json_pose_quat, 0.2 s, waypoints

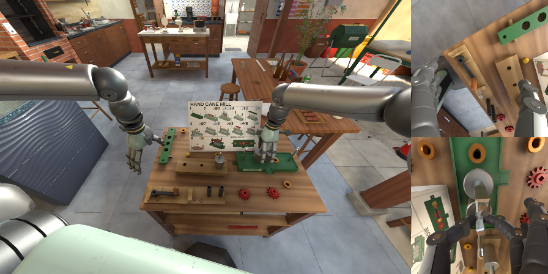R 627 -165 136, -4 1 -100, -97 -26 3, 8, tips 0 -13 143, 23 78 145, 0 13 145, -23 79 145. L 414 316 222, 0 -1 -100, 94 -35 1, 126, tips 0 76 145, 23 -74 147, 0 -74 147, -23 -74 147. Base. Camera 135 19 679, 68 15 -72, 22 -98 0
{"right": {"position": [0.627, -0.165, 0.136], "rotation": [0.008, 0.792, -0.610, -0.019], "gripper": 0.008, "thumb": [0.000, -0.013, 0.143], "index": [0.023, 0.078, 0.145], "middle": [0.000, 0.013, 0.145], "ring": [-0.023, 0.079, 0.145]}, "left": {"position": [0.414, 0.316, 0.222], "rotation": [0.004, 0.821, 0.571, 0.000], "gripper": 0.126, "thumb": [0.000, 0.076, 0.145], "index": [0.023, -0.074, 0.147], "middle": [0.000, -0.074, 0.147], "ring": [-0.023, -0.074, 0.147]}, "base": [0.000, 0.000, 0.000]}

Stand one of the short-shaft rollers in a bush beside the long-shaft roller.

{"right": {"position": [0.627, -0.164, 0.135], "gripper": 0.009, "thumb": [0.000, -0.014, 0.143], "middle": [0.000, 0.014, 0.146]}, "left": {"position": [0.413, 0.316, 0.222], "rotation": [0.005, 0.821, 0.571, -0.001]}}
